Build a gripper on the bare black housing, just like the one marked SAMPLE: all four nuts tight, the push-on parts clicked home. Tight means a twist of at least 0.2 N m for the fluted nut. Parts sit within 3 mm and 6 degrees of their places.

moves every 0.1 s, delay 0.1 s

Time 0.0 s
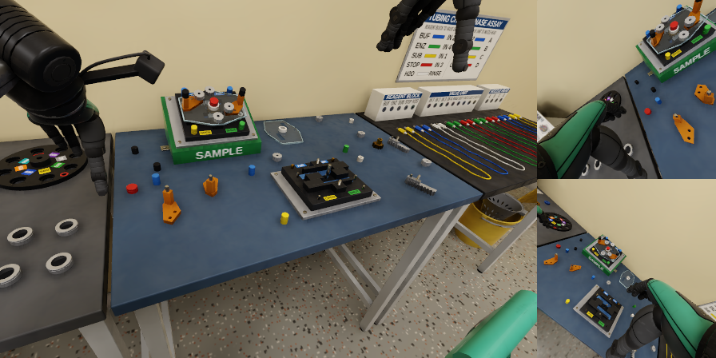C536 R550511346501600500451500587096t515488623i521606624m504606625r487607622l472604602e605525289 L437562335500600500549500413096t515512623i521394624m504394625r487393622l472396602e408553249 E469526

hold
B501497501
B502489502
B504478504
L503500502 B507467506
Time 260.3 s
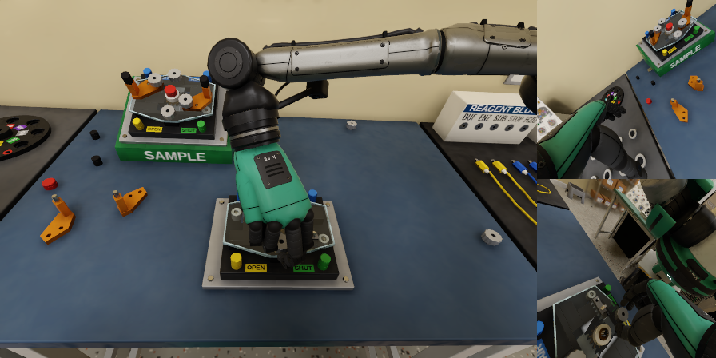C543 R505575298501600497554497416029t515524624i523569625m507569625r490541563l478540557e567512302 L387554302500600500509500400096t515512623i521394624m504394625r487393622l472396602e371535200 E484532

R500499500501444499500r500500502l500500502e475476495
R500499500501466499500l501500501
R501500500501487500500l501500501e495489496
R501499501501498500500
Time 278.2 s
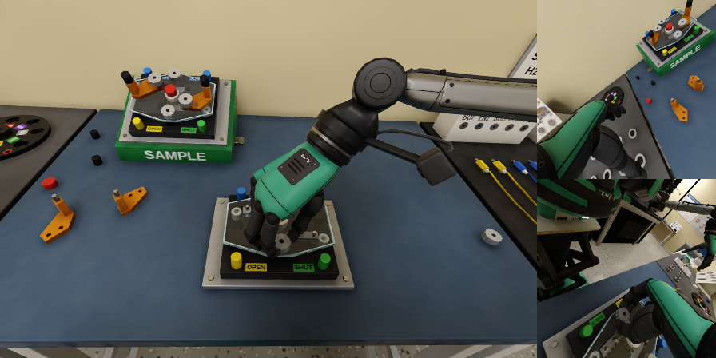C543 R505576298498600498413497451019t514529624i524564626m506563625r490540565l479539558e604521283 L387554302500600500509500400096t515512623i521394624m504394625r487393622l472396602e371535200 E484532

R500499498500528500500t505529488m499487494r500500497
R500499498500530500500t507530487i496483494m500487494l500500498
R499499499500531500500t510527489i497485494m500488494r500500497l500500498
R499499500500531500500t511529488i497484494m500486493l500501498
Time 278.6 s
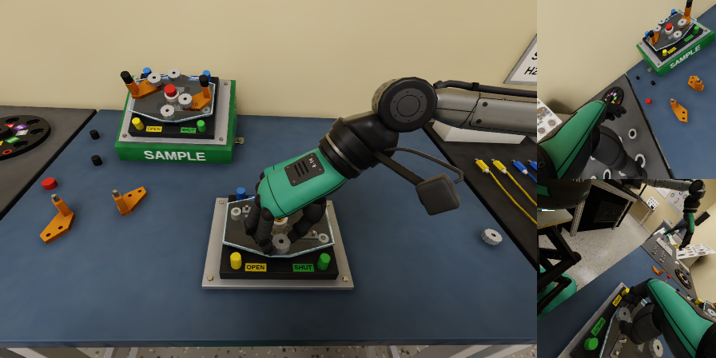C543 R505576298497600499401497483017t509531623i524563625m506563625r490540561l479539555e609523277 L387554302500600500509500400096t515512623i521394624m504394625r487393622l472396602e371535200 E484532

R499499501500522501500t512531486m499484492r500501497l500501498
R499499501500511501500t513531487m499484493l500501498
Rt515531487i497486495r500501498l500501498
Rr500501498
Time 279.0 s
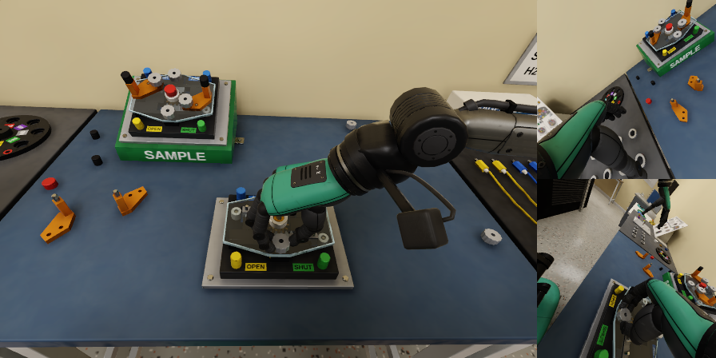C543 R505576298496600499401497513016t508531623i524561625m505564625r490541558l479540553e612524273 L387554302500600500509500400096t515512623i521394624m504394625r487393622l472396602e371535200 E484532

Rt514528489i497488496m500486494r500501499
R500499501500499500500t507513497i499494498m500494498
R500499501500497500500t499500500i500499500m500501500r500499501l500500501
R500499499500495499500t498499499i500500499m500503500
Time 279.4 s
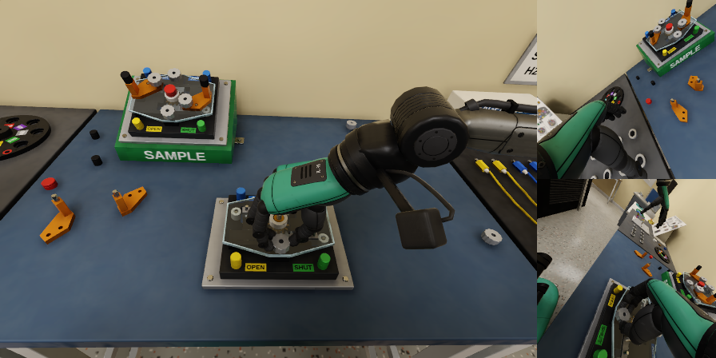C543 R505576298496600500401496514017t510530624i524563625m505562624r490542556l478541551e612524273 L387554302500600500509500400096t515512623i521394624m504394625r487393622l472396602e371535200 E484532

R500499499500493499500t498499499i500500499m500504500
R500500500500481500500t500499499i500501499m500503500
R501501501500465500500t500497500i500503500m500504500e487503517
R501501501500452500500t504495501i499505501r500500502l501498503
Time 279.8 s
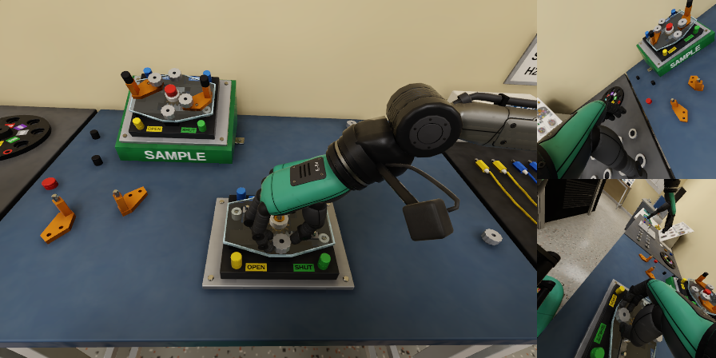C543 R505576298497600500400497500022t508528623i525564625m505566624r490541557l478541552e611524275 L387554302500600500509500400096t515512623i521394624m504394625r487393622l472396602e371535200 E484532

R500500501499444499500t505496502i499505501m501502501r500499506l500499503
R499498501499447500500t505498501i499502500l500500503
R499499500499466501500r500500503l500500503
Rt502501500r500500502l500500503
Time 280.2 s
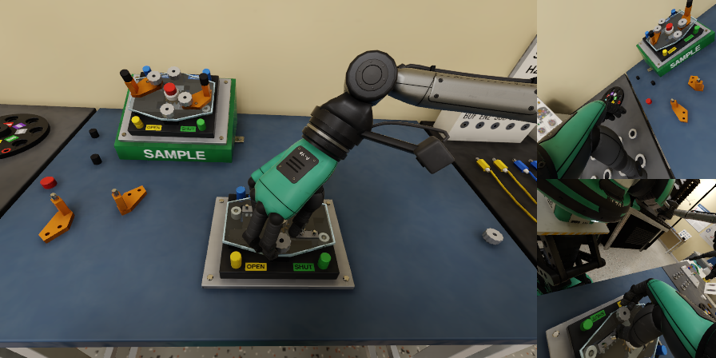C543 R506575298498600498424497435031t513523624i524570625m506569625r490540562l478540555e600524287 L387553302500600500509500400096t515512623i521394624m504394625r487393622l472396602e371535200 E484532

R501500499r500500502
hold
Rr500500502l501499502
Rt501501500m500499500
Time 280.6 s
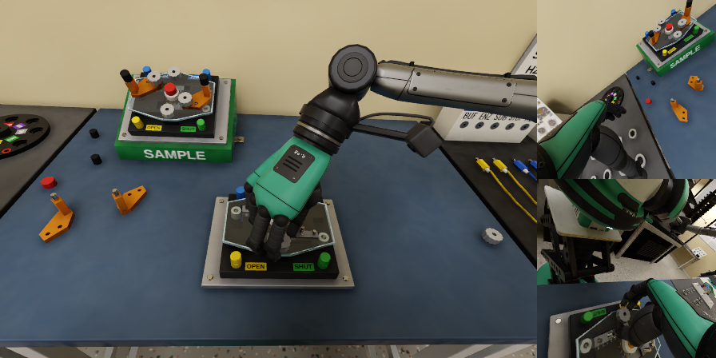C543 R506575298498600497432496426030t514524624i523569625m506569625r490540565l478540558e598524289 L387553302500600500509500400096t515512623i521394624m504394625r487393622l472396602e371535200 E484532

Rt501505500i500494500m500495500
Ri500491500m500495500
R500500500500501499500t500505500i500496500m500495500
R500500500500502499500t500505500i500501500m500499500
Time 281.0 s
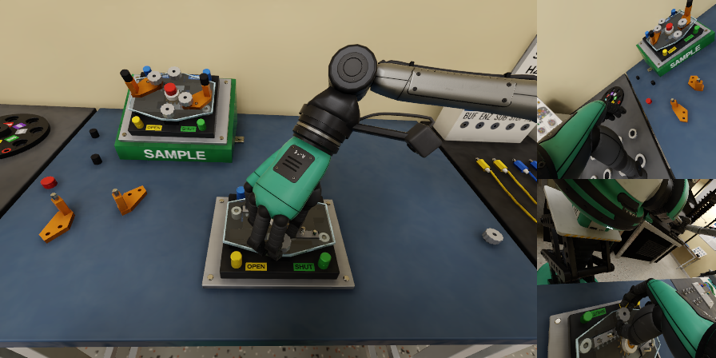C543 R506575298498600497432496427022t515528624i523565625m506566626r490540566l479539560e598524289 L387553302500600500509500400096t515512623i521394624m504394625r487393622l472396602e371535200 E484532

R501500500500503500500t501512496i499494498m500494497r500500499l500500499
R501500500500503500500t503528489i498485495m500486494r500500497l500500498
R500500499500510500500t503530487i498483494m499485493l501500497
R500499499500520500500t503529488i498482494m499484493r500500497
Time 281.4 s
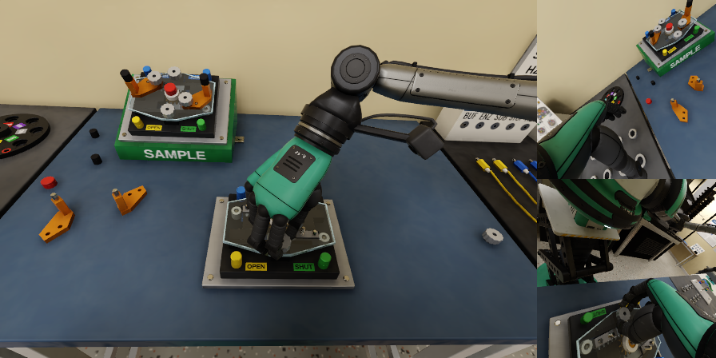C543 R506576298498600497430497429018t515531624i524564625m506564625r490540565l479539559e599524289 L387553302500600500509500400096t515512623i521394624m504394625r487393622l472396602e371535200 E484532

R500499499500527500500i497483494r500500497l501501497
R500499499500528500500t506532486i496483494m500483492r500500497e519500481
R500499500501528500500t509534484i496483493m500482491r500500497l500500498
R500499501501529500500t512535484m499481491r500500497l500500498
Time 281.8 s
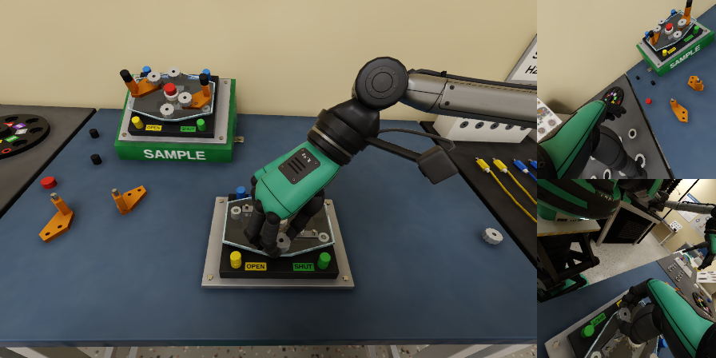C543 R506576298498600497411497455017t510531624i524562625m506564625r491540561l479540555e605525283 L387553302500600500509500400096t515512623i521394624m504394625r487393622l472396602e371535200 E484532

R500499501500529501500t514533485i497485494l500500498
R499499502500529501500t516531487i497487495m498481492r499501498l500501498
R499499501500521501500t517528489i497487496m499483493l500501498
R500498499500510500500t516526490m500488495r500501499
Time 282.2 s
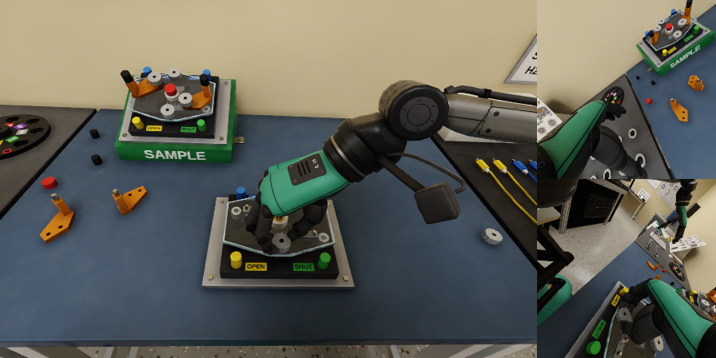C543 R505576298497600499400497493015t507532623i525562625m506562625r490540558l479540553e611526276 L387554302501600500509500400096t515512623i521394624m504394625r487393622l472396602e371535200 E484532

R500499498t517524491i497487496m500490496r500501499l500501499
Rt517522492m500492496
Rt514518494i497489496m500493497
R500499497500498499500t507508498i498495499m500497499
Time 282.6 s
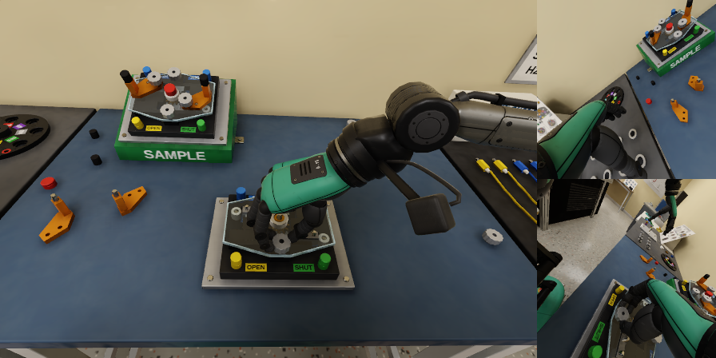C543 R505576298496600499400496502015t509532623i526563626m506561624r490541557l478541551e611526274 L387553302500600500509500400096t515512623i521394624m504394625r487393622l472396602e371535200 E484532

R500499496500496499500t499500500i500499500m500501501
R500499496500495500500t499499500i500501500m500502500
R500500497500493500500t500499500m500502500l500499500e498495503
R501500498500481499500t501499500i500502500m500502500
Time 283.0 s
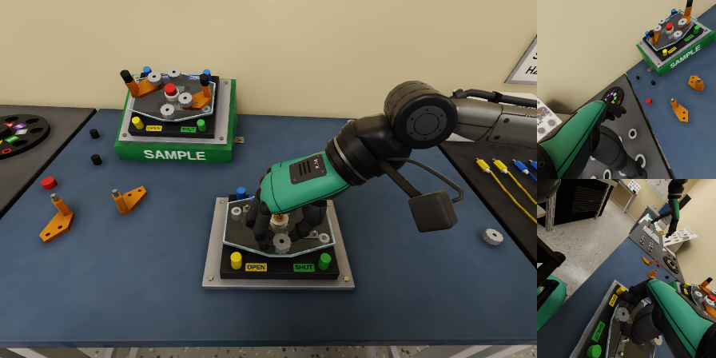C543 R505576298496600499400496497019t507529624i526565626m506563625r490541557l478541551e611526275 L387554302500600500509500400096t515512623i521394624m504394625r487393622l472396602e371535200 E484532

R501500500500466499500t501497500i500504500m500503500
R501501500500452499500t505494500i499505500m500507500r500499504l500500503
R500500501500443500500t506495501i499503500m501507500l501499503
R499499500499455501500t505498501i499501500m501504500r500501505l501499506
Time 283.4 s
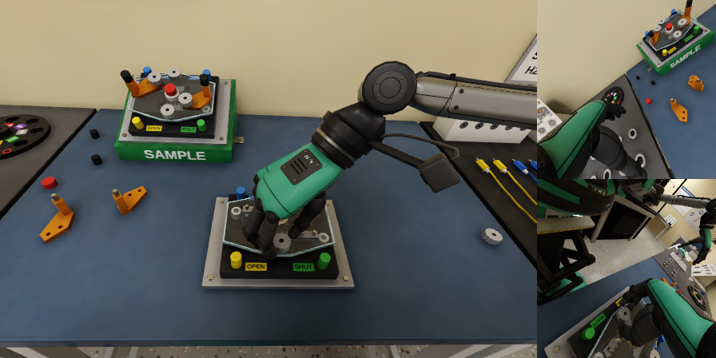C543 R506576298498600498414498448029t511525624i525569626m506569625r490540559l478540553e605524282 L387553302500600500509500400096t515512623i521394624m504394625r487393622l472396602e371535200 E484532

R499499500499478500500m501500500r500500505
Ri499500500m500498500l500500504
Rt501500500r500499503
hold
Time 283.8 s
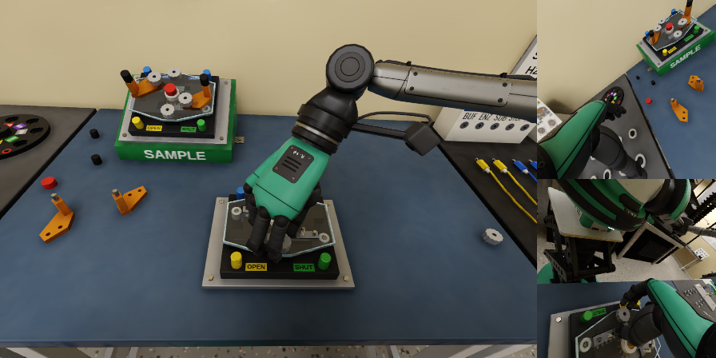C543 R506576298498600497434497425030t514524625i524570626m507570625r490540565l479539558e597524290 L387553302500600500509500400096t515512623i521394624m504394625r487393622l472396602e371535200 E484532

hold
Rt501505500i500495500m500496500
Ri500494500m500495500
R500500500500501500500t500505500i500493500m500495500
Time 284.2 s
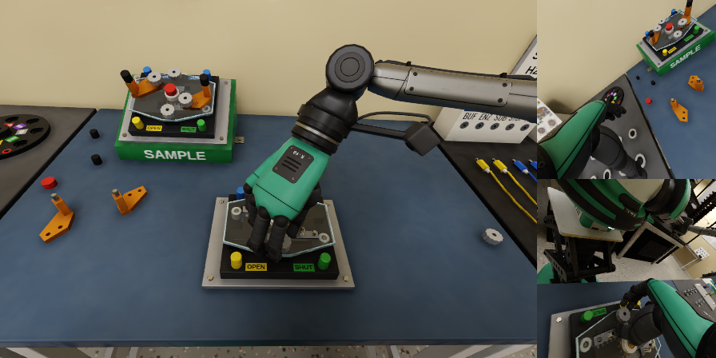C543 R506576298499600497434497425026t515526625i524567626m506568625r490540566l478539559e597524290 L387554302500600500509500400096t515512623i521394624m504394625r487393622l472396602e371535200 E484532

R500500500500502500500t500505500i500497500m500498500
R500500500500503500500t500508498i499494499m500496499
R500500500500505500500t502525491i498487495m499488495r500501498l501500498e505498496
R500500500500513500500t505538482i497479492m499481491r500500497e512496490
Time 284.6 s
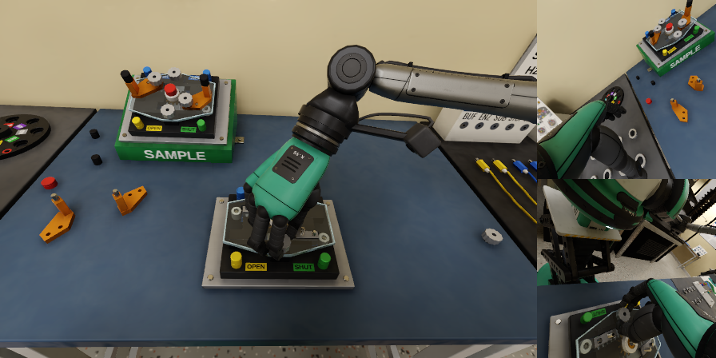C543 R506576298499600497431497427020t515529625i524564626m506565625r490540566l478539559e598524290 L387553302500600500509500400096t515512623i521394624m504394625r487393622l472396602e371535200 E484532

R500499500500522500500r500500497l501500497
R500499499500527500500i496479492r500500497
R500499499501529501500t506534484r500500497l500500498
R500499500501529501500t508532486i496483493m499484493r500500497l500500498
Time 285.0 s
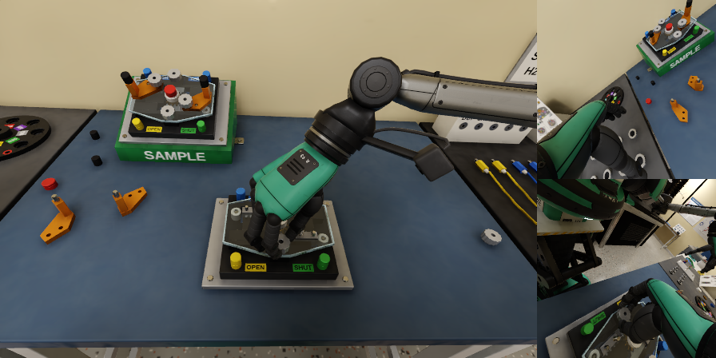C543 R506576298498600497413497451016t511531624i525562625m506564625r490540562l479540556e603524285 L387554302500600500509500400096t515512623i521394624m504394625r487393622l472396602e370535200 E484532

R500499501500529500500t511529488i497486494m499486494r500500497l500500498
R499499501500529500500t513525491i497488496m499487495l500501498
R499499501500527500500t516522492i497490497m499488495r500501497l500501498
R499498501501517501500t517521493i496490497m500488495l500501498
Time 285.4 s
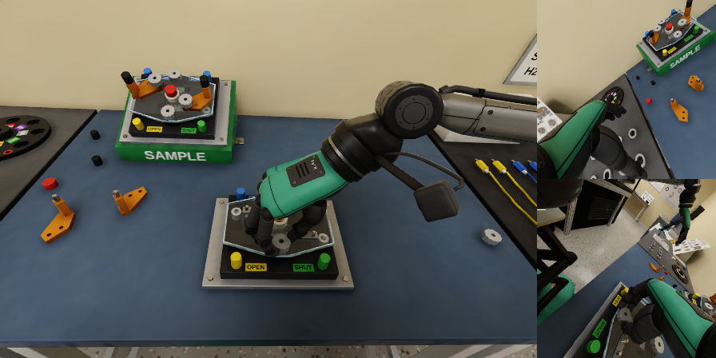C543 R505576298497600499401497490015t507532623i526562625m506563625r490540559l479540553e610526277 L387554302500600500509500400096t515512623i521394624m504394625r487393622l472396602e371535200 E484532

R500499499500507500500t516519494m500492497
Rt516518495m500494498r499501499l500501499
R500499497t515517495i497488496m500496499
Rt510512497i498490497m500498500
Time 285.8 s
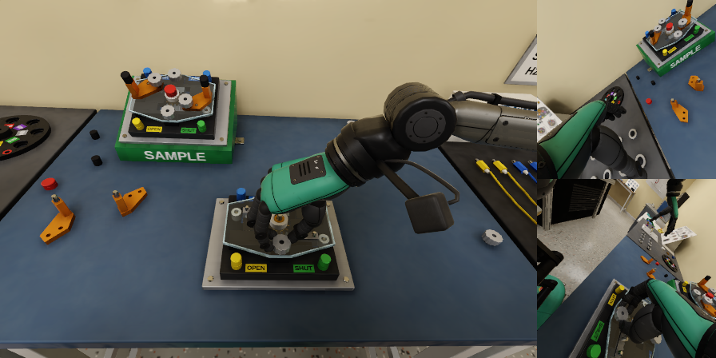C543 R505576299496600499400496500015t511532624i524564626m506559624r490541556l478541551e611526275 L387554302500600500509500400096t515512623i521394624m504394625r487393622l472396602e371535200 E484532

Rt503504499i500497499m500501500r501500500
R500499495500499500500t499500500i500501500m500501500r501499500l500499500
Rt500499500i500501500m500502500
Rt501499500i500502500m500502500
R500500497499499499500t501498500i500502500m500503500
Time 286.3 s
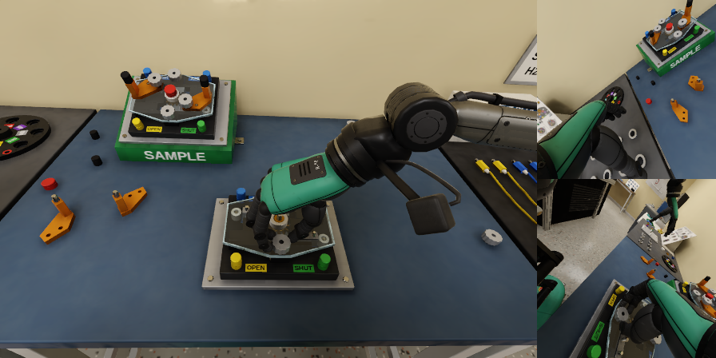C543 R505576298496600500400496500019t508530624i525566626m505561624r491541556l478541551e611526275 L387554302500600500509500400096t515512623i521394624m504394625r487393622l472396602e371535200 E484532

Rt502495500i500505500m500506500r500500502l501500501
Rt505494500i499505499m501508500r499501504l501499503
Rt506495500i499503499r499499505
Rt504498500m501502500r500499503l500499506
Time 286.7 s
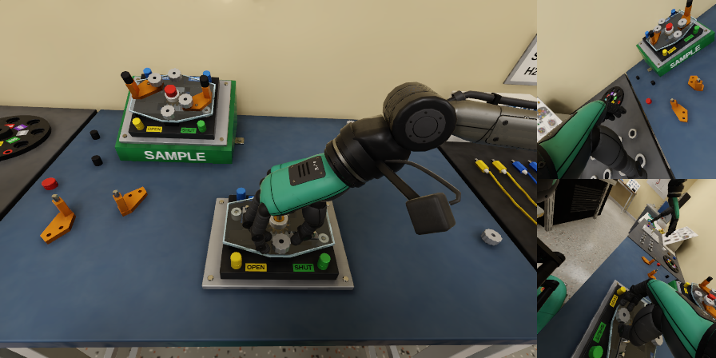C543 R505576298497600499400497499029t511525624i524570626m506568624r491541558l479540552e611526275 L387554302500600500509500400096t515512623i521394624m504394625r487393622l472396602e371535200 E484532

R501496500t502504500i500498500m500500501r500500506l500499506
R500488500t502514498i499493499m500495499r500501503l500500503
R492480503502497500500t500502500i500497500m500497500r500500504l500500502e494489508
R476475507505493501500t501509498i499495499m500495499r500500501l501500500e481481522
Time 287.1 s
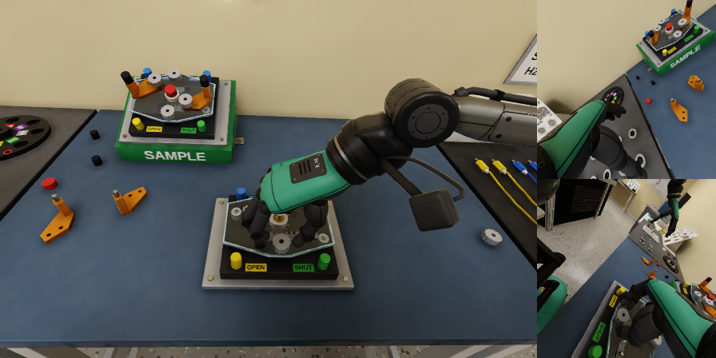C543 R505574298497600499400497499026t515527624i524568625m506570625r490540565l479539559e611526275 L387554302500600500509500400096t515512623i521394624m504394625r487393622l472396602e371535200 E484532

R461479513508489501500t499495501i500501500m500500501r500500501l500500501e468477532
R451486516510486501500
R447493517511485502500
R446497517511485503500
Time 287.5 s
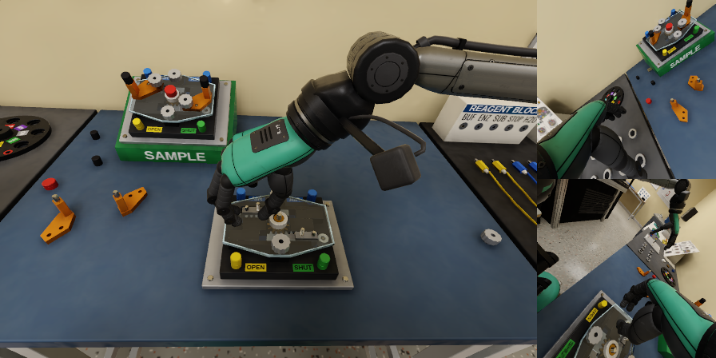C543 R492566303496600508401497485023t515528624i523566625m506567625r490540566l478539560e599518287 L387554302500600500509500400096t515512623i521394624m504394625r487393622l472396602e371535200 E484532

R446501517512485504500e452495528
R446504518512485505500e451499524
R446506519511484505500e452505521
R447507519511484506500e453512518
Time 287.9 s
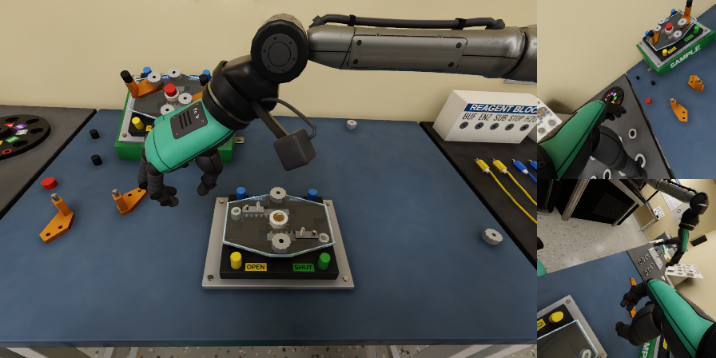C543 R469566311489597522407497464026t515526624i523567625m506568625r490540566l478539560e580515299 L387554302500600500509500400096t515512623i521394624m504394625r487393622l472396602e371535200 E484532

R449512518510485506500e455517515
R450514518510486507500e457519511
R458519515508488506500e462522508
R468522512506490505500e471523505
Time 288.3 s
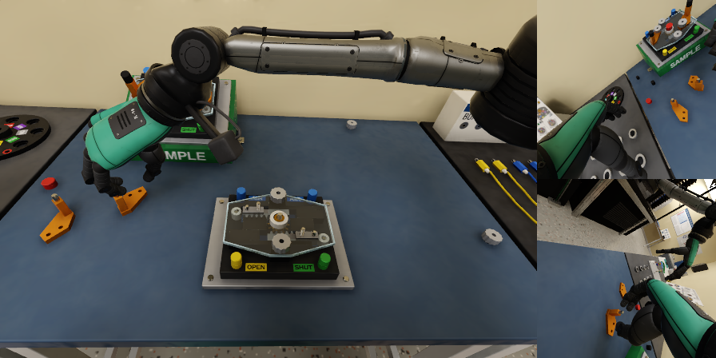C543 R448570318476592531417497444026t515526624i523567625m506568625r490540566l478539560e561521306 L387554302500600500509500400096t515512623i521394624m504394625r487393622l472396602e371535200 E484532

R481522508504494503500e481520503
R492518504e493512501
R498511501e499505500
R501506500501500501500e501502500
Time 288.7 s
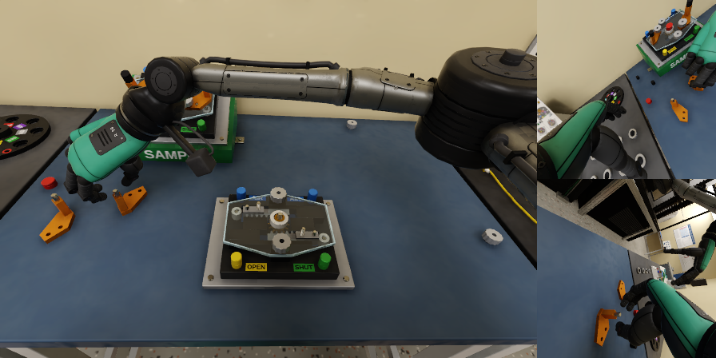C543 R438578322469589533423497436026t515526624i523567625m506568625r490540566l478539560e552528307 L387554302500600500509500400096t515512623i521394624m504394625r487393622l472396602e371535200 E484532

hold
hold
hold
R500507499t500505500i501497500m500495500
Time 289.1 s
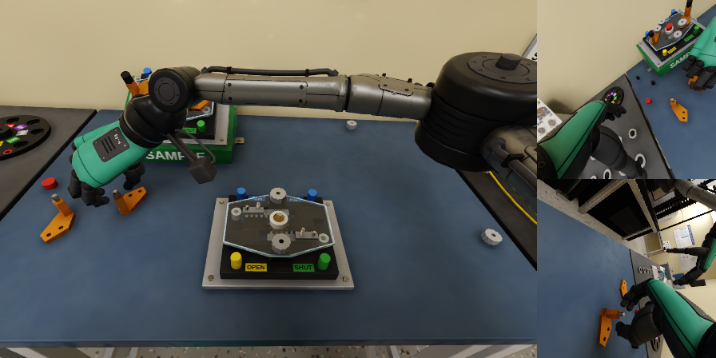C543 R438579322468589534423497436026t515526624i523567625m506568625r490540566l478539560e552528307 L387554302500600500509500400096t515512623i521394624m504394625r487393622l472396602e371535200 E484532

R499514498
R500516498t500505500i500497500m500495500
R500511500t500504500i500496500m500495500
R500505500t500504500m500495500
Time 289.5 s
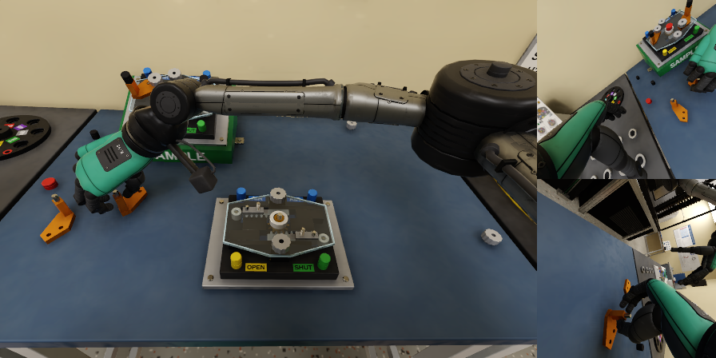C543 R438584322468589534423497436017t515531624i524564625m506563625r490540566l478539560e552531307 L387554302500600500509500400096t515512623i521394624m504394625r487393622l472396602e371535200 E484532

R500502500t500504500i500496500m500495500
Rt500504500i500496500m500495500
Rt500499500m500500499
Ri500496500m500500499
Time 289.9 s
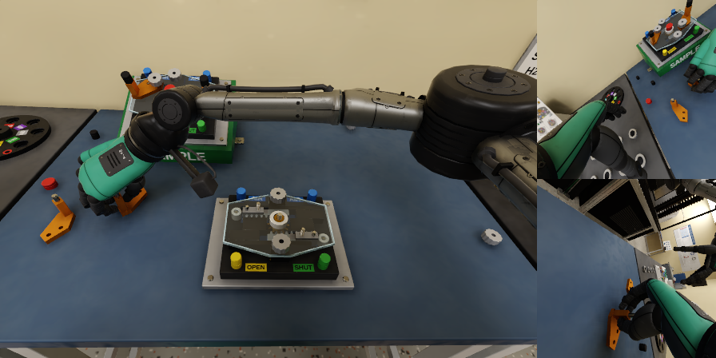C543 R438585322468588534423497436010t515534625i524560625m507558626r490540566l478539560e552532307 L387554302500600500509500400096t515512623i521394624m504394625r487393622l472396602e371535200 E484532

Ri500496500
R500498500t500502499i500501500
R500492500t501509498i499499499m500497499r500500499l501500499
R502484499t502515496i499496498m499494498r500500497l501500497
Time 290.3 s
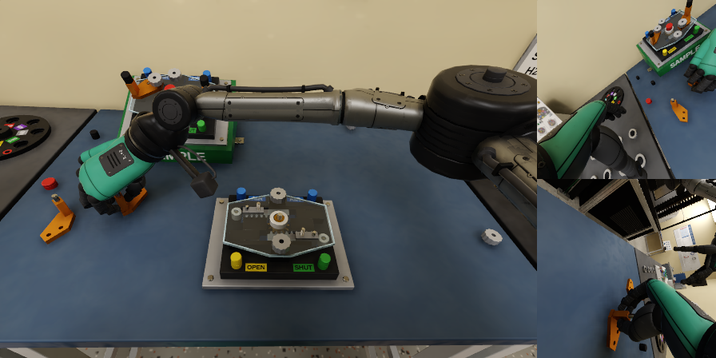C543 R438585322468589534423497436010t515532625i524557625m507558625r490540566l478539560e552531307 L387554302500600500509500400096t515512623i521394624m504394625r487393622l472396602e371535200 E484532

R510472497500503501500t502517495i498493498m499493497e512481499
R519463494500508500500t501515495i498492497r500500497l501500497
R531461491500513500500m500492496r500500497l501500498
R540466488499516500500r500500497l500500498
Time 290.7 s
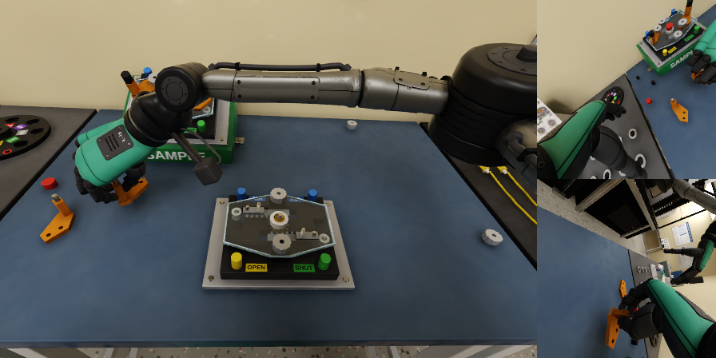C543 R442575321470588536420497440007t515536624i523558625m506558625r490540563l479539557e557524306 L387554302501600500509500400096t515512623i521394624m504394625r487393622l472396602e371535200 E484532

R546473487499518500500r500500497l500500498e547466483
R548478486500519499500
R550482486500520499500r500501497l500501498
R551488485499521499500
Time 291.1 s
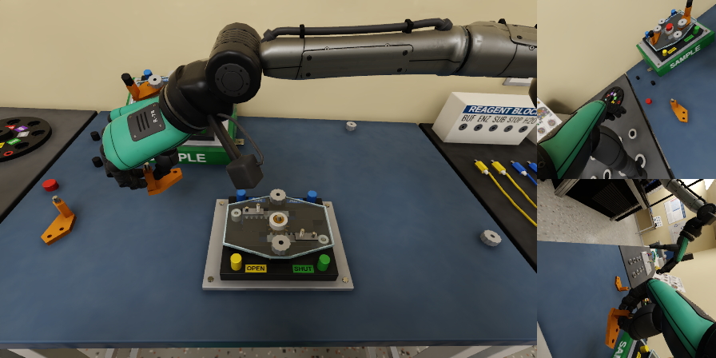C543 R459564316479588542408496461007t515536624i523558625m507558625r491540559l479539554e574512300 L387554302501600500509500400096t515512623i521394624m504394625r487393622l472396602e371535200 E484532

R551493486499521499500
R548499488500519499500r499501499l500501498
R537507491500515499500e529504481
R525515493500510499500
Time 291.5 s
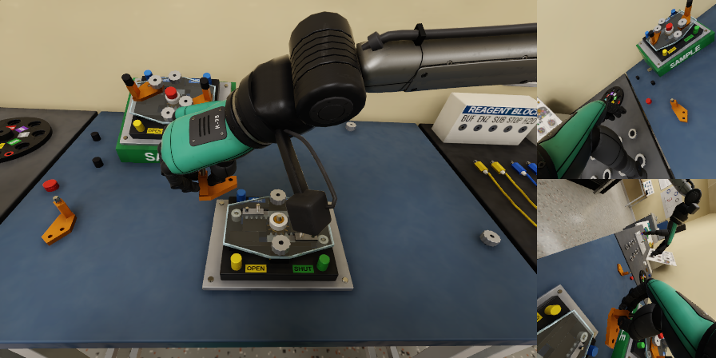C543 R480561311491589545401496488007t515536624i523558625m507558625r490541557l479541552e592510290 L387555302501600500509500400096t515512623i521394624m504394625r487393622l472396602e371535200 E484532

R512517497t501514495r500501499l500501499
R504513500500502499500
R501508500
hold
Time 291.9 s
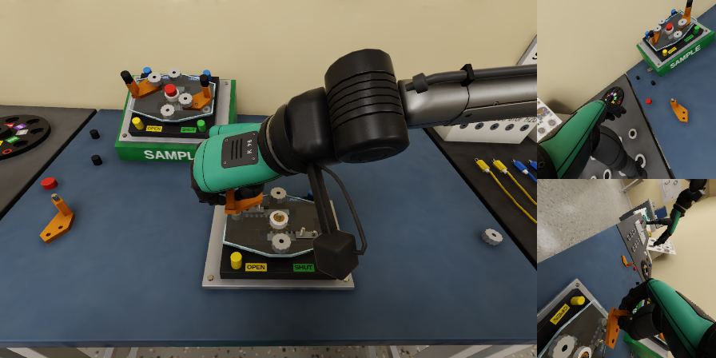C543 R487566309496589546400497497007t515535624i523558625m507558625r490542556l478542551e597512287 L387554302500600500509500400096t515512623i521394624m504394625r487393622l472396602e371535200 E484532

hold
hold
R500500500501500498500
R500501500503500497500
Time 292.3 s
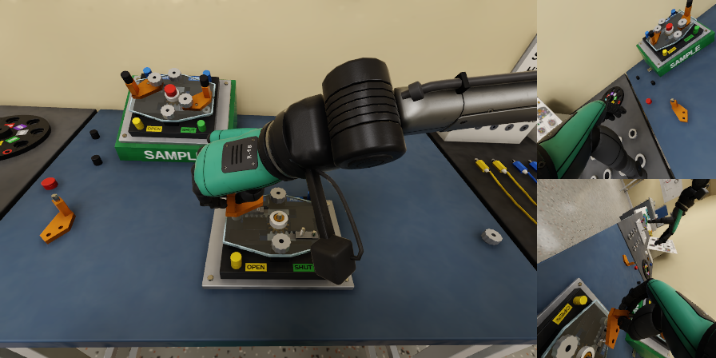C543 R487567309497589546400497498007t515535624i523558625m507558625r490542556l478542550e597512287 L387554302500600500509500400096t515512623i521394624m504394625r487393622l472396602e371535200 E484532

R500502500
R500504499501500499500
R501505499
R501505499
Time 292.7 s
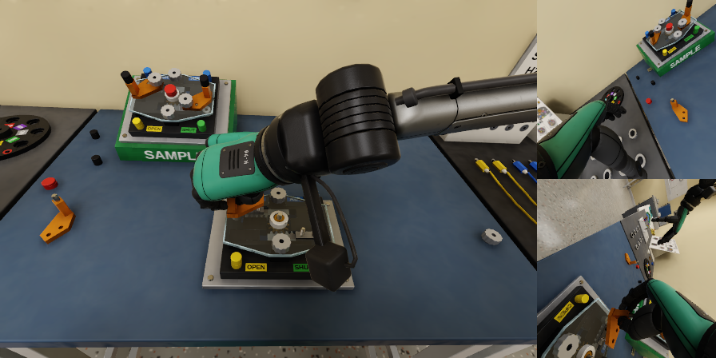C543 R487568309499588548400500498007t515535624i523558625m507557625r490542556l478542550e596511288 L387554302500600500509500400096t515512623i521394624m504394625r487393622l472396602e371535200 E484532

R500505500
R500506500
R500506500
R500505500
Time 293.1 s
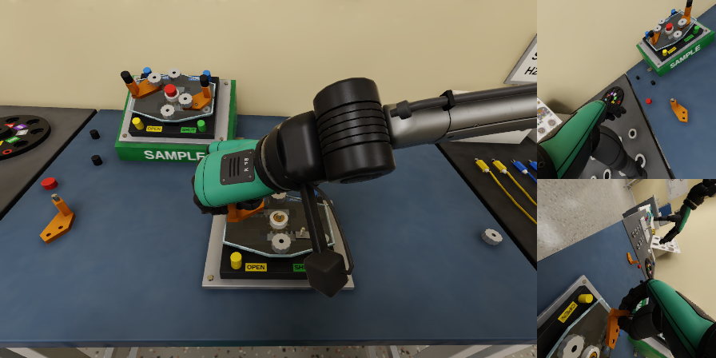C543 R487570309499588548400500498007t515535624i523558625m507558625r490542556l478542550e596512288 L387554302500600500509500400096t515512623i521394624m504394625r487393622l472396602e371535200 E484532

hold
Rt500514496i499493498r500501500
hold
hold
hold
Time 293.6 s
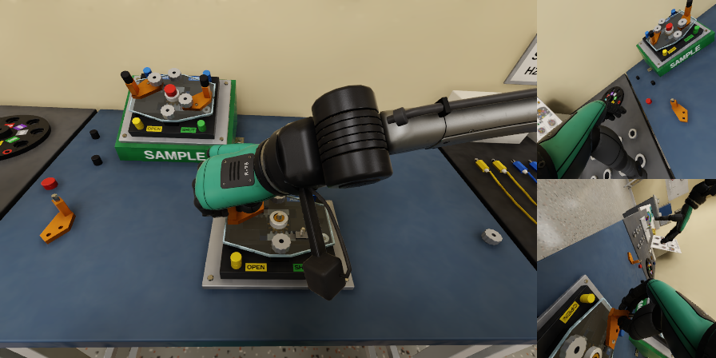C543 R487571309499588548400500498007t515535624i523558625m507558625r490543556l478542550e595513289 L387554302500600500509500400096t515512623i521394624m504394625r487393622l472396602e371535200 E484532

R500502500
R500503500
R500503499
hold
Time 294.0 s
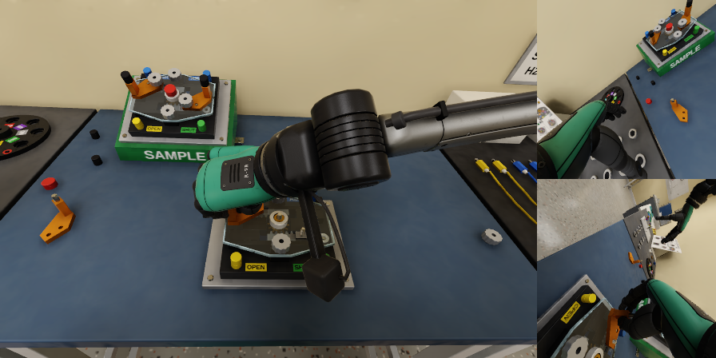C543 R487572309499588548400500498007t514535624i523557625m507558625r490543556l478542550e595513289 L387554302500600500509500400096t515512623i521394624m504394625r487393622l472396602e371535200 E484532

hold
hold
hold
R500499500500499500500t500511496i499495498m499494497
Rt500504499i500498499m500498499
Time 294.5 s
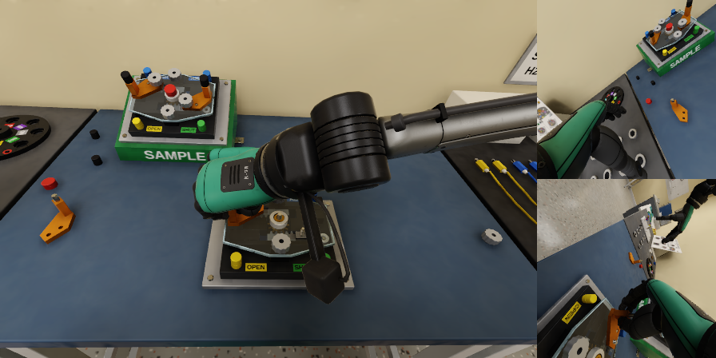C543 R487573308499588548400500498007t514535624i523557625m507558625r490543556l478542550e595514289 L387554302500600500509500400096t515512623i521394624m504394625r487393622l472396602e371535200 E484532

R500499500500499500500t500499500i500501500m500501500
Rt500499500i500501500
Rt500498500i500502500m500502500
R500500500t500498500i500503500m500502500
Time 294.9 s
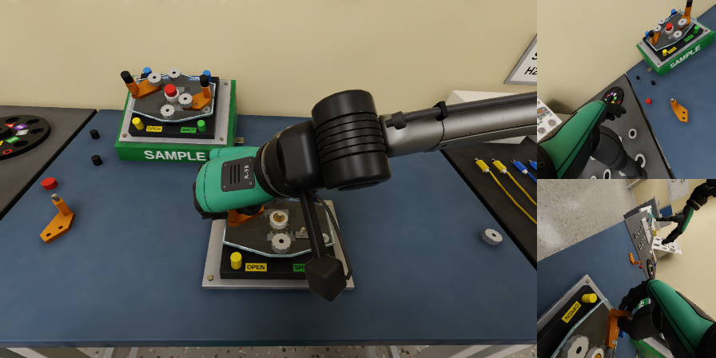C543 R487572308498588548400500496011t514533625i523559625m507559625r490543556l478542550e596514289 L387554302500600500509500400096t515512623i521394624m504394625r487393622l472396602e371535200 E484532

Rt500495500i500505500m500505500r500499501l500499501
Rr500500503l501497503
Rt501498500i500503500r500499504l500499504
Rr500497504l501498504
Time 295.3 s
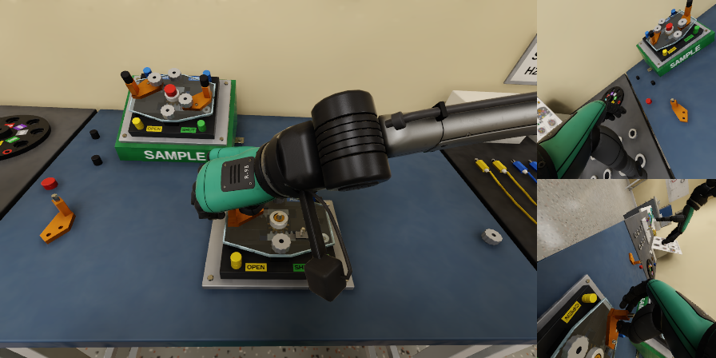C543 R487573308498588548400500496020t514529625i523564625m507564625r490542558l478540552e596514289 L387554302500600500509500400096t515512623i521394624m504394625r487393622l472396602e371535200 E484532

Rr500498505l500499505
Rr500499505 Li501500500r500508501l500501501
Rl500501503 Li502500500m501500500r500538496l502520507
Rr500500502l501500502 Li502500500m502500500r502563471l505552498
